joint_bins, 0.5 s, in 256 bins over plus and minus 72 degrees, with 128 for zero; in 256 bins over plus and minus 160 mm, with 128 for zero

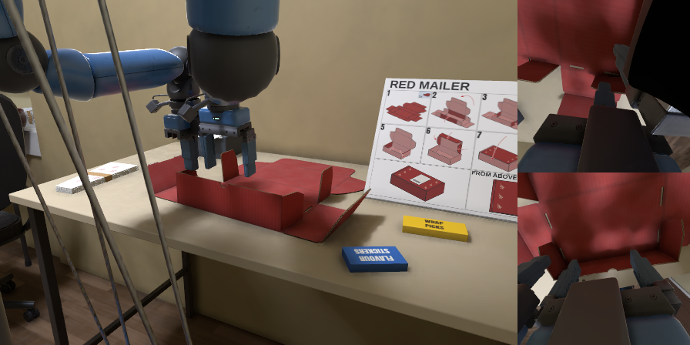R joints -36 7 89 -4 -92 42, 428 15 100, 10 -1 -99, -11 -99 0, 94. L joints -12 3 91 -1 -90 -86, 458 138 79, 6 0 -100, -99 13 -6, 0. Torso joints 794. Base. Camera -215 -384 325, 85 44 -30, 46 -89 0

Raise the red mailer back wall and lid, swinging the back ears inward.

119 122 127 125 137 137 254 128 129 127 128 128 128 0 128 128 128 128
